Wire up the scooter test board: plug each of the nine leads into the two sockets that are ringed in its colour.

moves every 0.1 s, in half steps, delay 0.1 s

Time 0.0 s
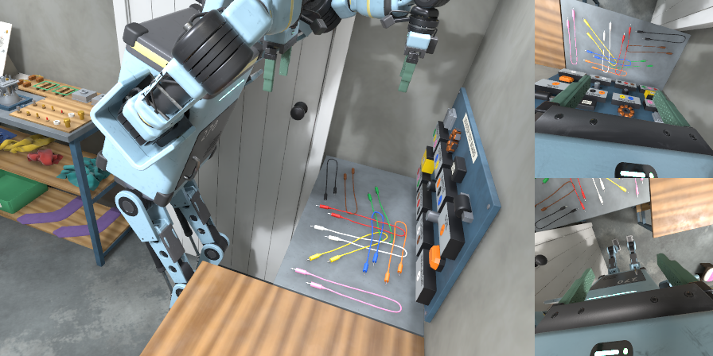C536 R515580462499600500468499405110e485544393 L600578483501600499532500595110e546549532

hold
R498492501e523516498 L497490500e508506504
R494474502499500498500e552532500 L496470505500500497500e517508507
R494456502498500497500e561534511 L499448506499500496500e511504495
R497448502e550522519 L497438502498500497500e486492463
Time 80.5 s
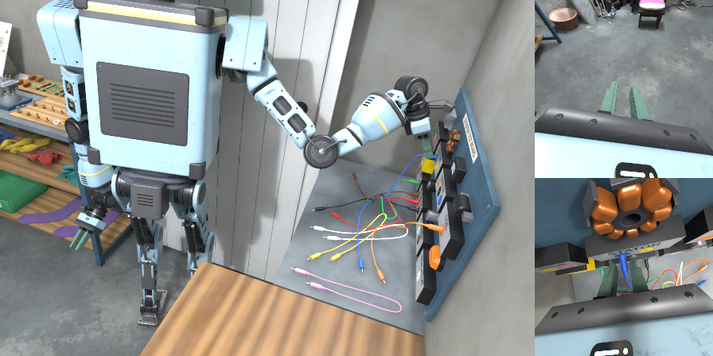C536 R639633489549585483470498405022e555632477 L349774497466555424416519551022e359667540

R490486556500450500500
R494512575500436500500
R487534585501430502500
R468548586501430502500
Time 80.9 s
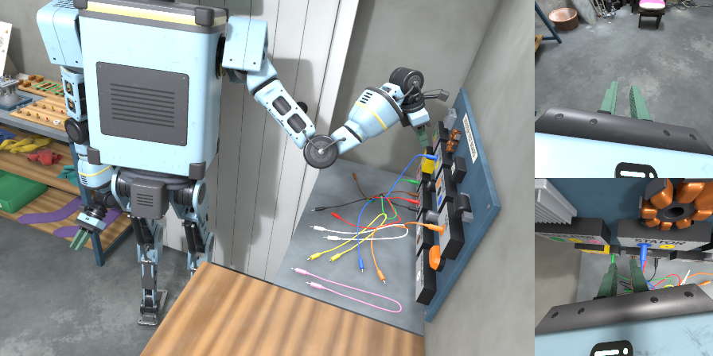C536 R636632502551586504510499401022e553634477 L349774497466555424416519551022e359667540

R453558579500432500500
R444568574500434500500
R442576570501436502500
R444582566501436502500
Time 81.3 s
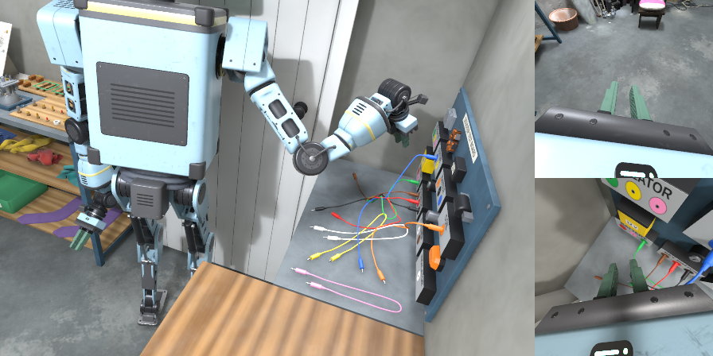C536 R626646519542586529558499418022e544642475 L349774497466555424416519551022e359667540

R447584567501434502500
R451582566500434503500
R462580568498432501500
R472578571500432500500
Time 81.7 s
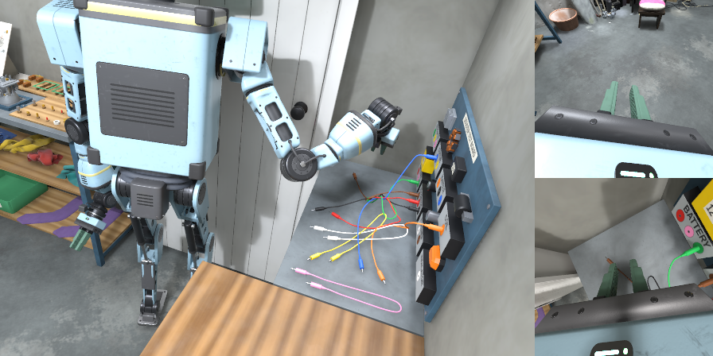C536 R614664534522586545590501456022e541645475 L349774497466555424416519551022e359667540

R475578569500438500500
R474582560498446501500
R478572542498462501500
R486554522500482500500
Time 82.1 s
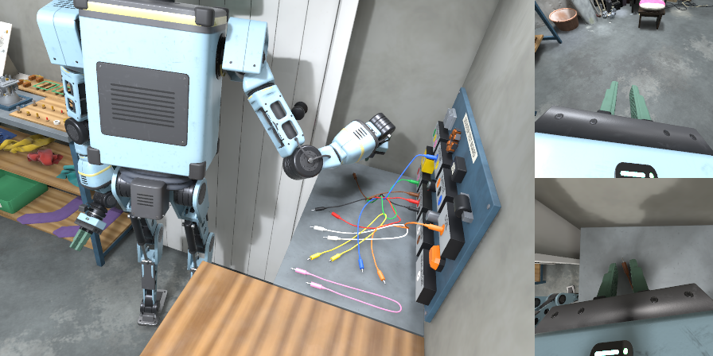C536 R609682548499587550600502499022e545645481 L349774497466555424416519551022e359667540

R494532509
R498514501
hold
hold
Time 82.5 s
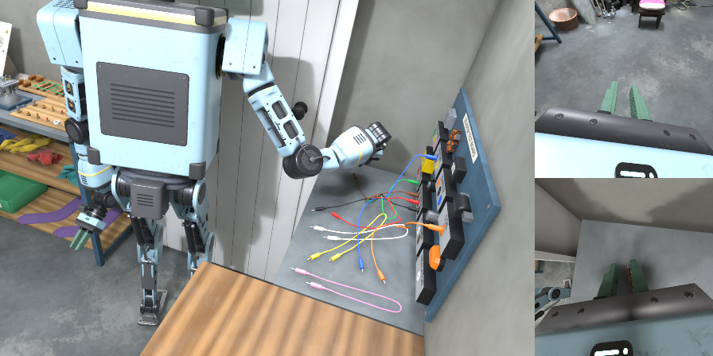C536 R607687550497586550600501503022e544646482 L349774497466555424416519551022e359667540

R500500497
R502510486502502499500
R504522475502504499500
R504536478
R504544485
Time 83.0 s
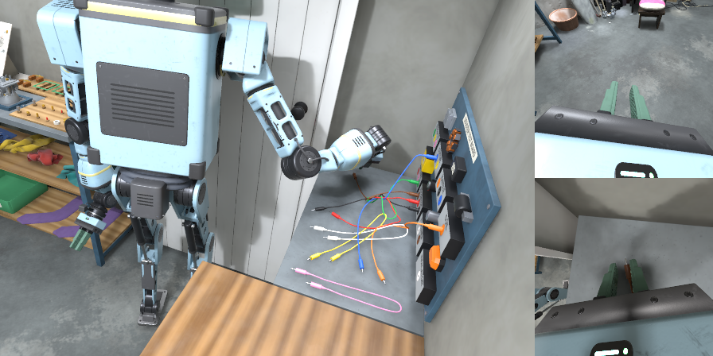C536 R608691546499586551600501501022e542647481 L349774497466555424416519551022e359667540

R501540492
R500526497
R500512500
hold
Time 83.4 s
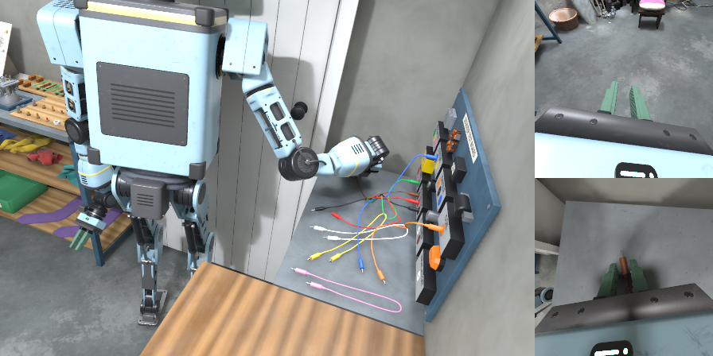C536 R608698545498586551600501501022e541648482 L349774497466555424416519551022e359667540

hold
R500500500499500498478
hold
hold
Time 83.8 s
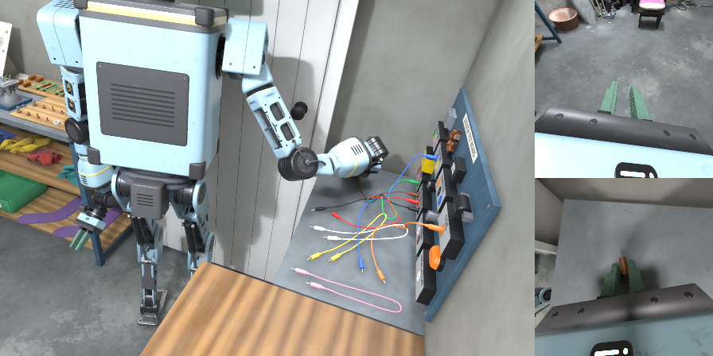C536 R608698545499586550600500501011e541648481 L349774497466555424416519551022e359667540

hold
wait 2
R500482500
R497460495500504500500
R488436476499522498500
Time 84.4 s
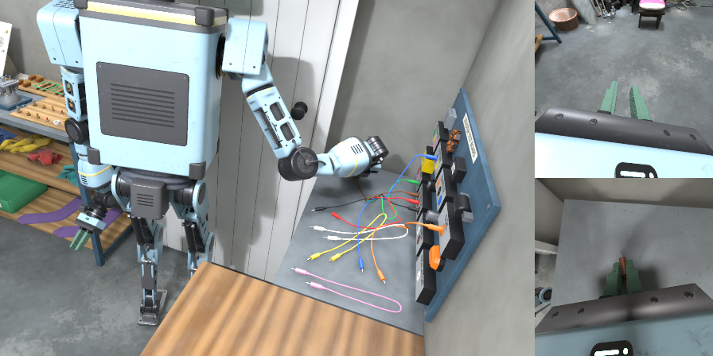C536 R608695545499586551600500501010e541648480 L349774497466555424416519551022e359667540

R479424453500540500500e451506459
R469420436501552502500e434510456
R461422424501558502500e423508454
R461422417500558500500e427504459
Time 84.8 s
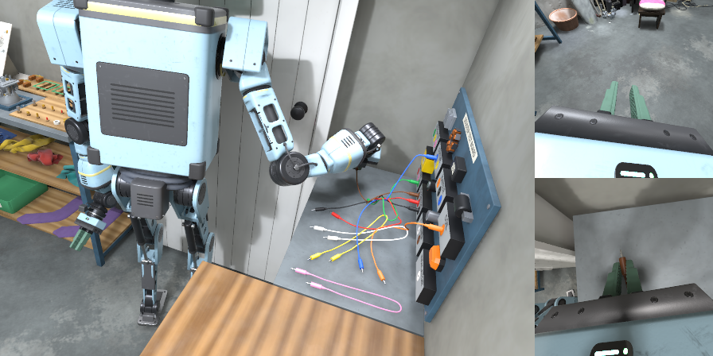C536 R603679534515587548595500470010e527649470 L349774497466555424416519551022e360667540

R463422413500556500500
R470426406501554502500
R481430396501554502500
R493440390500552500500
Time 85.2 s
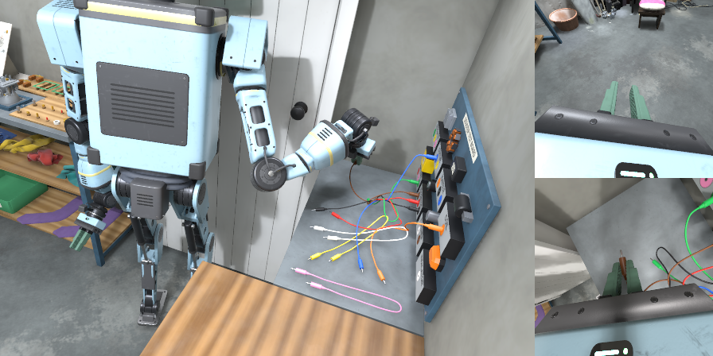C536 R596662514534586537574500433010e515648462 L349774497466555424416519551022e359667541

R504448384500550500500e474486477
R516456381500548500500e487486482
R524464378500548500500
R532474379500548500500
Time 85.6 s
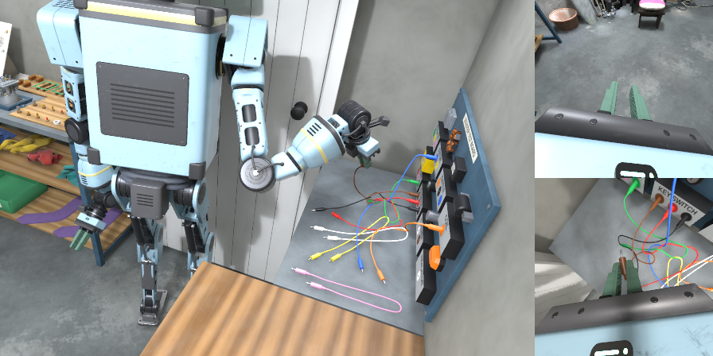C536 R598651489545586522544500410010e511644458 L349774497466555424416519551022e360667540

R541482381499550498500
R545500383499552498500
R544522388499552498500
R533554401499552498500
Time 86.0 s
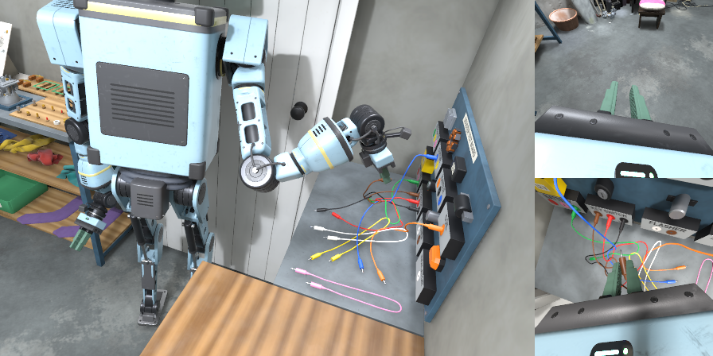C536 R607649463550586503507500400010e514641455 L349774497466555424416519551022e360667540

R517584420498548497500
R505598441498540497500
R503596459499530498500
R518576470500518500500
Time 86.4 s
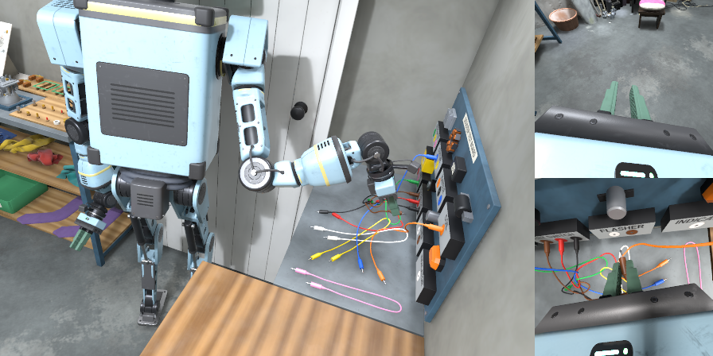C536 R610666447550585486474499403010e511647461 L349774497466555424416519551022e360667540

R534550476500510500500e528510519
R536524485
R526508492
R514502495
